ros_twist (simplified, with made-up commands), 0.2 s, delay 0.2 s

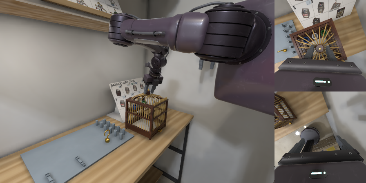R 440 -314 413, 0 0 -100, 0 -100 0, 110. L 560 57 256, 41 -3 -91, -8 -100 0, 42. Base. Camera -112 544 487, 83 -50 -27, -51 -86 4

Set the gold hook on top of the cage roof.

right_twist: {linear: {x: 0.000, y: 0.000, z: 0.000}, angular: {x: 0.00, y: 0.00, z: 0.00}}
right_gripper: {position: 0.110}
left_twist: {linear: {x: -0.002, y: 0.005, z: 0.106}, angular: {x: 0.00, y: 0.00, z: 0.00}}
left_gripper: {position: 0.042}
cmd_vel: {linear: {x: 0.000, y: 0.000}, angular: {z: 0.00}}
